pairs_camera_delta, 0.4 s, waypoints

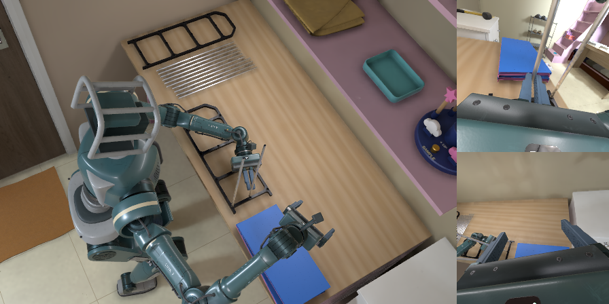R 249 191 1392, 53 -20 82, 70 64 -30, 110. L 85 131 1819, 19 94 -30, -98 14 -17, 7. Base. Camera 1728, 8 -49 -87

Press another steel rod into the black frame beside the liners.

R: position x=+0 y=-1 z=+0 | L: position x=+4 y=+12 z=+16 rotation rx=+0.1 ry=-0.1 rz=-0.2 grip=-7 | base forward=+0 left=+0 turn_left=+0.0
